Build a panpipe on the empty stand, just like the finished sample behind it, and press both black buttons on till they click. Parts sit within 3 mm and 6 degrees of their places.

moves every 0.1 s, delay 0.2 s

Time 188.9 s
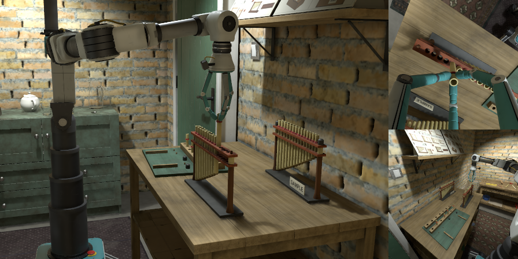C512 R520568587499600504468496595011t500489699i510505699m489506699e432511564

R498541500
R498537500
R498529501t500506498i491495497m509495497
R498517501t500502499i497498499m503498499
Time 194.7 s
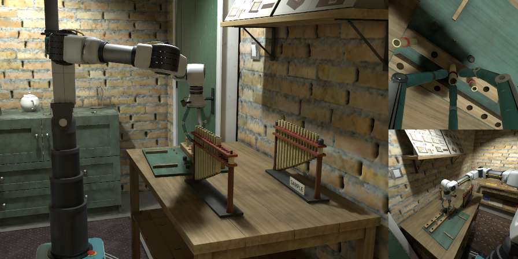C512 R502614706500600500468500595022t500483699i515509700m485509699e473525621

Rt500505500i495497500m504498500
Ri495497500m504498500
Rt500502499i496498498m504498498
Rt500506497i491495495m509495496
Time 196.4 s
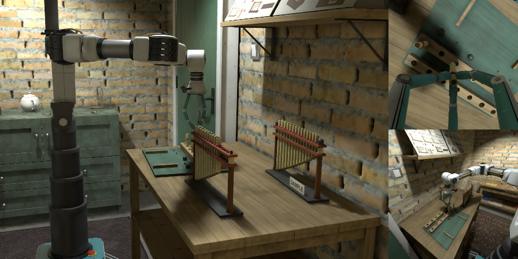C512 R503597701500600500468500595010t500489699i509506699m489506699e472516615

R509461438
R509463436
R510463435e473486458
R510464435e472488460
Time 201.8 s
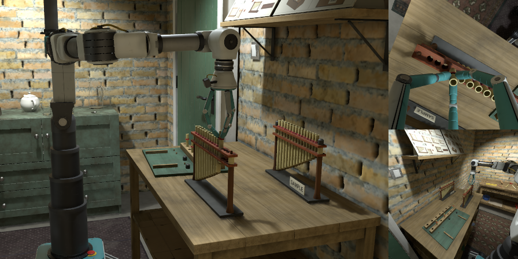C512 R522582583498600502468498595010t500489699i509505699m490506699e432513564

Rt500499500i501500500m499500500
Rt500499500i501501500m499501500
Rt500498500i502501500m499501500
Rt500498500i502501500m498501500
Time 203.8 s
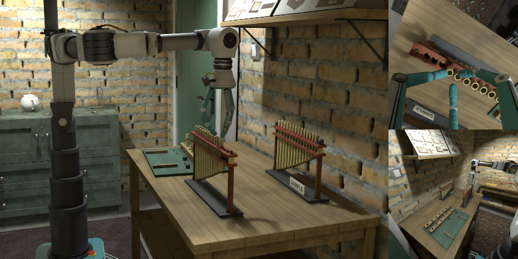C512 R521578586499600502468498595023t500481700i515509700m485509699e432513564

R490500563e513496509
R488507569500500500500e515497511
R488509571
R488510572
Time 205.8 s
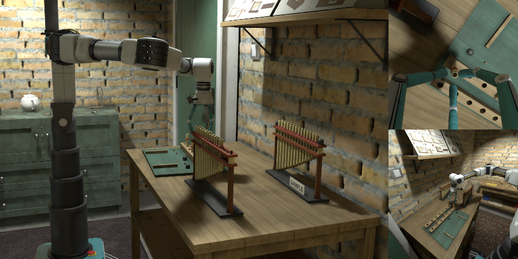C512 R509607678499600500468500595023t500481700i515509700m485509699e465519599

hold
hold
R498507501
R498513501
R498517500
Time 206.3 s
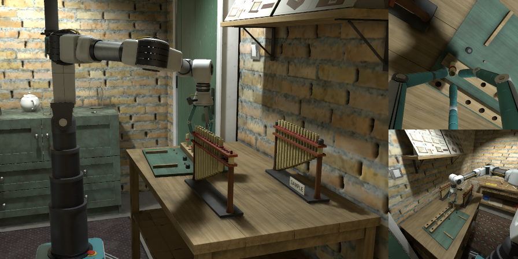C512 R509608679500600500468500595023t500481700i515509700m485509699e465520600

R499518500
R499516500
R499514501
R498510501
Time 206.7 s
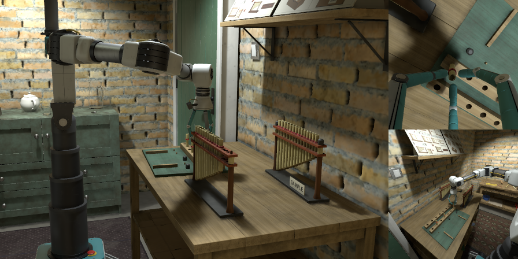C512 R509613679500600500468500595023t500481700i515509700m485509699e466522600

R499506501500500499500
R499502500
Rt500504500i498499500m502499500
Rt500506500i496498500m504498500
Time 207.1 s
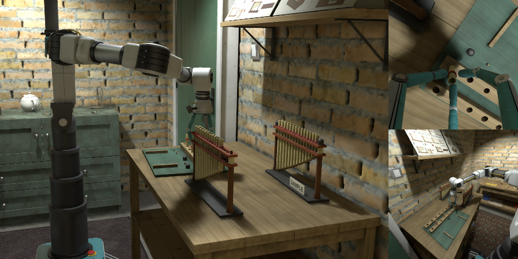C512 R509616679500600500468500595023t500481700i515509700m485509699e466524601

Rt500506500i496498500
Rt500506500i496497500m504498500
Rt500506500i496497500m504498500
Rt500501500i499500500m504498500
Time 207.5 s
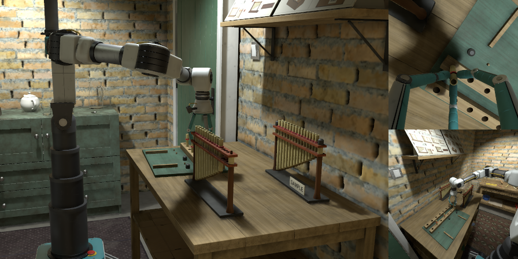C512 R509616679500600500468500595014t500488700i512507700m488507699e465524600

Rt500504498i495497498m504497498
Rt500508496i489494495m509494496
Rt500511496i486492494m511493495
Rm512494495
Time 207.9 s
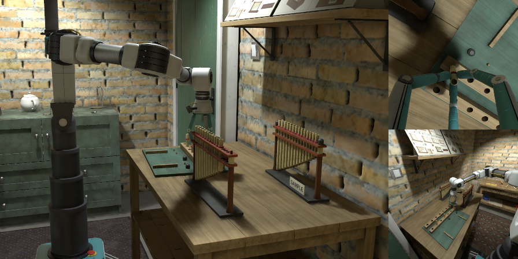C512 R509616679500600500468500595011t500490700i511506700m489506699e465524600

Rt500509497i488492495
hold
Rt500508497
hold
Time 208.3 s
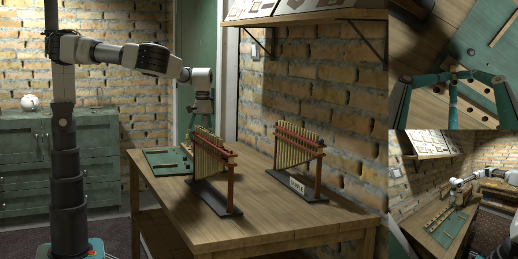C512 R509616679500600500468500595009t500491699i510506699m490506699e465524600

hold
R499491501
R499481501
R499468499e499482496
R499459496e496478491
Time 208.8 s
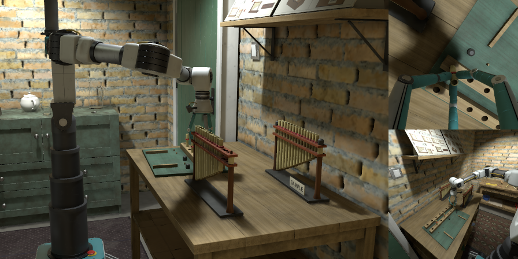C512 R509615679500600500468500595009t500491699i510506699m490506699e465524600

R501454485e493476486
R503453473
R505453460
R506452453
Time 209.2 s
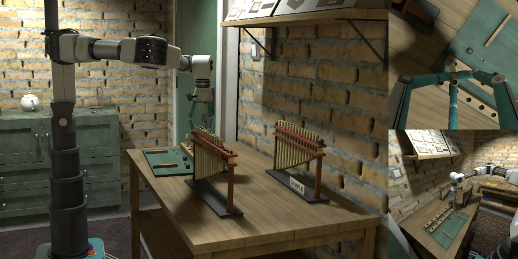C512 R509602676501600500468500595009t500491699i510506699m490506699e464518598

R507451450i487493495m512495495
R507451449
R507451449e477483473
R507451448e477483475
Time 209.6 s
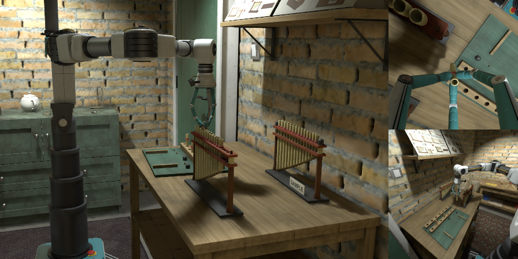C512 R512586661501600501468499595009t500491699i510506699m490506699e458512588

R507453446e477484477
R507456445
R507461444
R507466443
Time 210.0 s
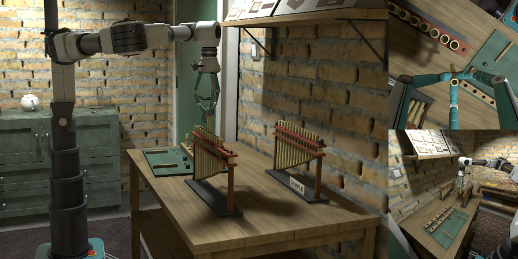C512 R514571644501600501468499595009t500491699i510506699m490507699e450507579

R508474438
R509482434
R509489431
R510493430499500500500e482500486
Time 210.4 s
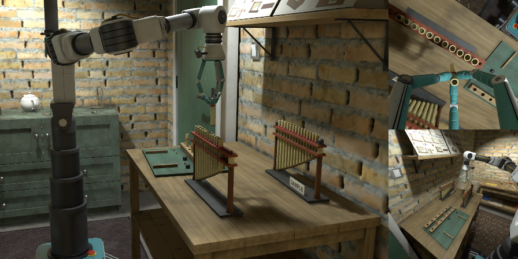C512 R517560625500600501468499595009t500491699i510506699m490507699e443506573

R509495429
R509496430
R509499433
R508504439
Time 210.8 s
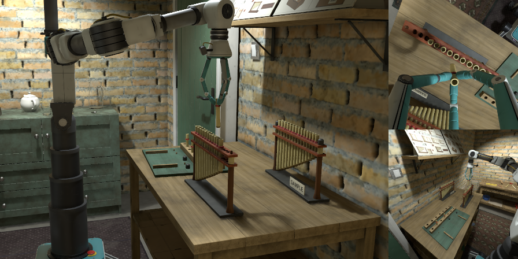C512 R521557601500600501468499595009t500491699i510506699m490507699e437506568

R506514449
R504523460
R502527475
R501524486
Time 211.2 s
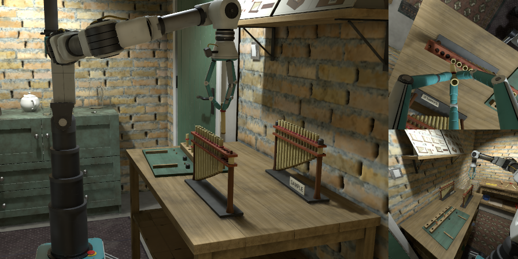C512 R523559582500600501468499595009t500491699i510506699m490507699e434508566

R499516494
hold
hold
hold
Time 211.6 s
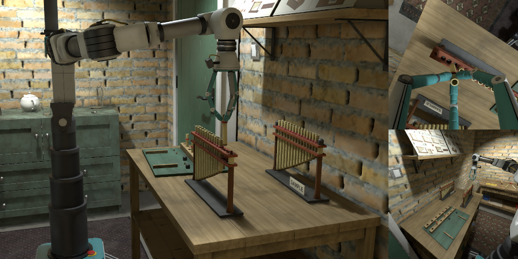C512 R524567577500600500468500595009t500491699i510506699m490507699e433510565

R499501501
Rt500507498i486493495m512493496
R499501502
R498502503501500501500
R498504503502500502500
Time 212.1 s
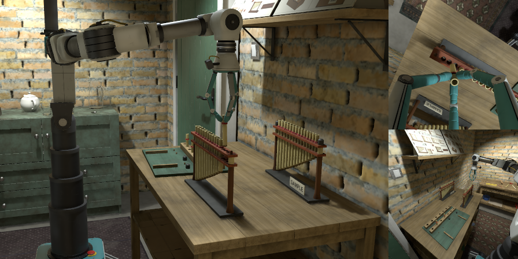C512 R524567576500600500468500595009t500491699i510506699m490507699e433510565

R498505503503500503500
R498506502
R498506502
R498507502
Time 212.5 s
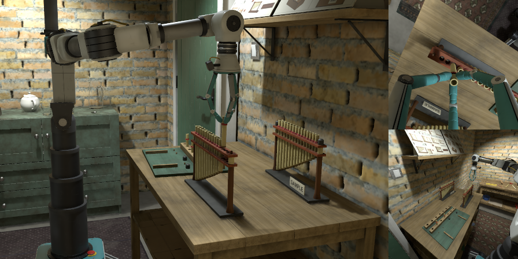C512 R524568577498600502468497595009t500490699i509507699m489506699e434510565

R498507502i488492495m513495495
R498506501
hold
hold
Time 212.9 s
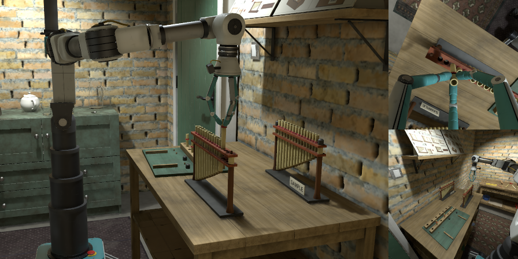C512 R524570578497600503468496595009t500490699i509506699m489506699e434511566

hold
hold
R499507501
R499514501
R498522501
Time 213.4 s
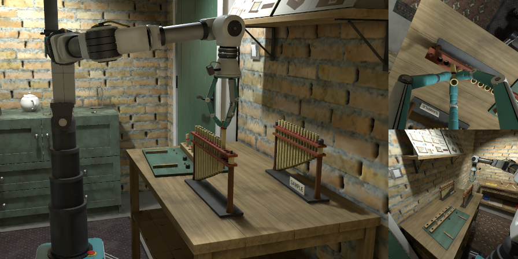C512 R524571578497600503468496595009t500490699i509506699m490506699e434511565

R498526501
R498530501e500504501
R498531501e501504500
R499527501e501503502
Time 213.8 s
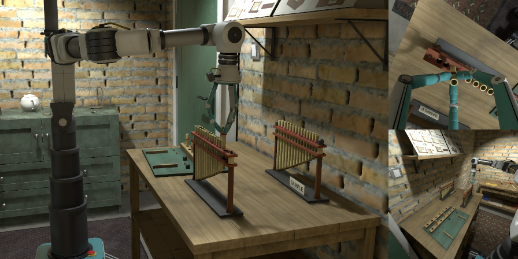C512 R524577578497600503468496595009t500490699i509506699m490506699e434512565

R498521501t500506498i491494496m510496496e501503501
R498512501t500502499i497498499m503498499e501501501
R498506501t500499500i501500500m499500500
Rt500499500i501501500m499501500
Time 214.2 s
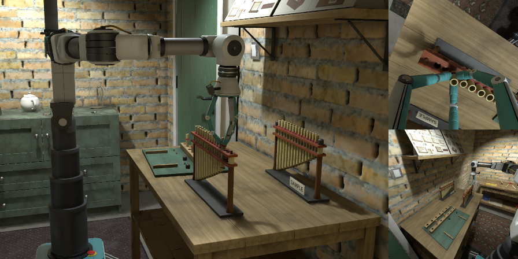C512 R524585578497600503468496595009t500490699i509506699m490506699e434514565

Rt500498500i501501500m499501500
Rt500498500i502501500m498501500
Rt500494500i504502500m496502500
Ri503502500
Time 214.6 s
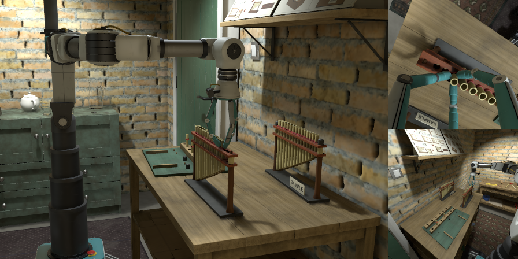C512 R524587578497600503468496595014t500488699i512507700m488507699e433514565

Ri502501500m499501500
hold
hold
hold
R498491501
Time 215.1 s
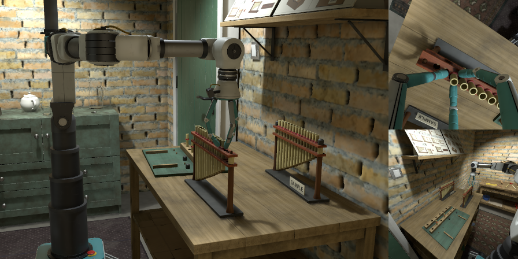C512 R524588578497600503468496595023t500482700i515509700m485509699e433514565

R498482502m499500500
R497471508
R495466517
R493470530
R491478542
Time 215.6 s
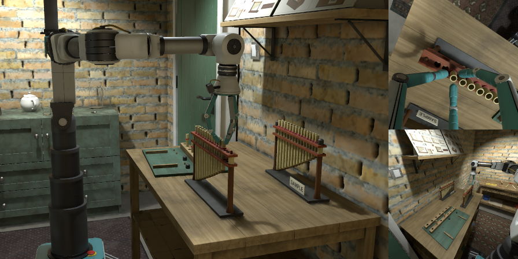C512 R524583578497600503468496595023t500482700i515509700m485509699e433513565

R488490554
R486498562
R485504568500500500500e508496507
R484507570
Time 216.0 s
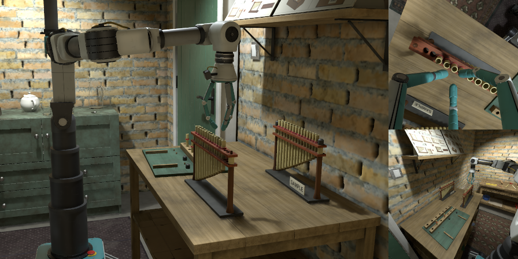C512 R522575590498600503468496595023t500482700i515509700m484509699e434512565

R484507571
R484508571500500500500
R484508572
R485508572500500499500
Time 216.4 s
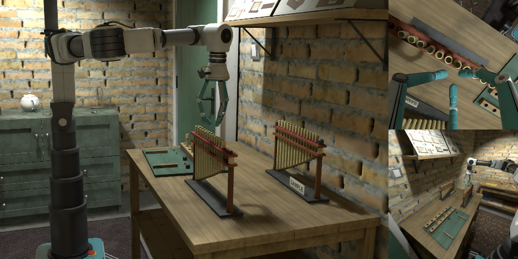C512 R518576612498600502468497595023t500482700i515509700m484509699e437511568

R484510571e523495521
R484513570e525495524
R485516569500500500500e526498526
R485518569e528502530
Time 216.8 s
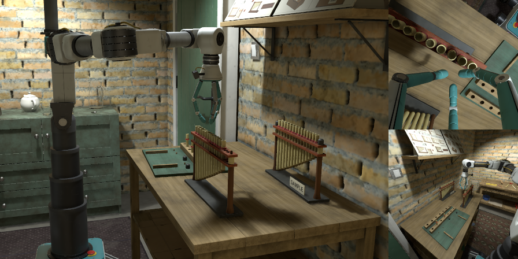C512 R513579635498600502468498595023t500482700i515509700m484509699e445511574

R485520569e528504532
R485520569e528503535
R484520569
R484520569500500499500
